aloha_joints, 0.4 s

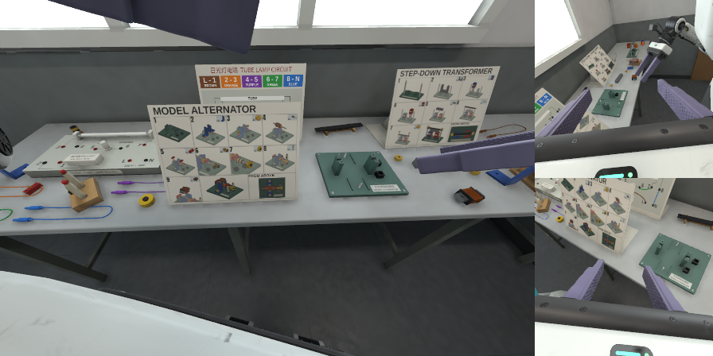R joints 74 79 -39 129 -69 75 16, 397 -197 314, 41 57 -71, 66 -72 -19, 75. L joints 82 52 -8 138 -74 82 36, 301 92 486, 50 -80 -33, -85 -53 -1, 128. Torso joints 328. Base. Head 12 48. Camera 146 16 495, 65 14 -75, 21 -98 0
[1.428, 0.900, -0.145, 2.409, -1.286, 1.431, 0.623, 1.00, 1.290, 1.371, -0.677, 2.246, -1.202, 1.301, 0.283, 0.59, 0.328, 0.000, 0.000, 0.000, 0.214, 0.844]

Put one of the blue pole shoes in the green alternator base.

[1.414, 0.904, -0.139, 2.415, -1.286, 1.427, 0.620, 1.00, 1.517, 0.815, -1.000, 2.261, -1.673, 1.676, 0.964, 0.22, 0.330, 0.000, 0.000, 0.000, 0.214, 0.844]
